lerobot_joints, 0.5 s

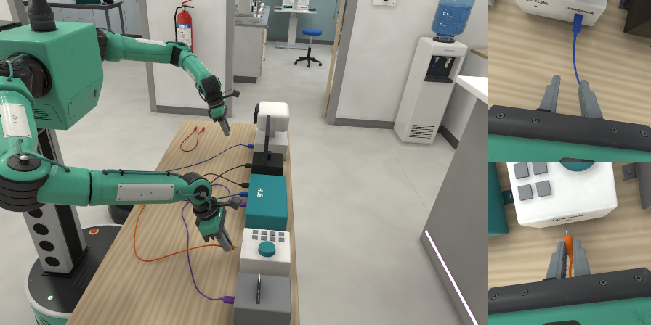R joints 71 56 -90 86 65 -54 39, 700 -402 869, 41 0 -91, -1 -100 -1, 10. L joints 73 45 -86 106 -122 75 -116, 625 206 927, 35 0 -94, -1 -100 0, 28. Torso joints 685. Base. Camera 775 -1108 1573, -5 85 -52, 100 8 4
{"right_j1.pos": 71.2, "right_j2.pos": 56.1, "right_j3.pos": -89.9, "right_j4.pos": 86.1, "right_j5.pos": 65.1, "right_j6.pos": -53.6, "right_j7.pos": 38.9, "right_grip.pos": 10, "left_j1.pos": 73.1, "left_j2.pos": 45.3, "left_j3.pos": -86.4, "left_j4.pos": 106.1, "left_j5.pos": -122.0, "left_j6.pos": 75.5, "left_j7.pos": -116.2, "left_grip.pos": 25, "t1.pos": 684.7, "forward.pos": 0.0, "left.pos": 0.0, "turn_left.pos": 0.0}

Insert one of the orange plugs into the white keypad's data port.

{"right_j1.pos": 71.9, "right_j2.pos": 54.1, "right_j3.pos": -89.9, "right_j4.pos": 82.0, "right_j5.pos": 66.7, "right_j6.pos": -53.0, "right_j7.pos": 36.3, "right_grip.pos": 0, "left_j1.pos": 73.2, "left_j2.pos": 45.2, "left_j3.pos": -86.4, "left_j4.pos": 106.0, "left_j5.pos": -122.0, "left_j6.pos": 75.5, "left_j7.pos": -116.3, "left_grip.pos": 25, "t1.pos": 684.3, "forward.pos": 0.1, "left.pos": 0.0, "turn_left.pos": 0.0}
